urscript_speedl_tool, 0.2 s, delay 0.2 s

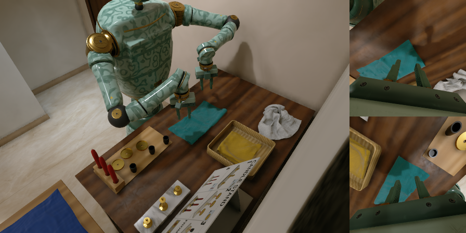R 27 751 728, 8 99 -6, -100 8 -5, 38. L 157 756 951, 9 99 -7, 99 -8 6, 38. Base. Camera 897, -2 72 69, 100 2 0

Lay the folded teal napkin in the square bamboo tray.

speedl(in_tool([-0.017, -0.136, 0.048, -0.07, -0.13, -0.69]), a=5) # right
rq_move(168) # right
speedl(in_tool([-0.060, -0.097, 0.038, 0.09, 0.09, -0.69]), a=5) # left
rq_move(168) # left
set_base([0.000, 0.000, 0.00])
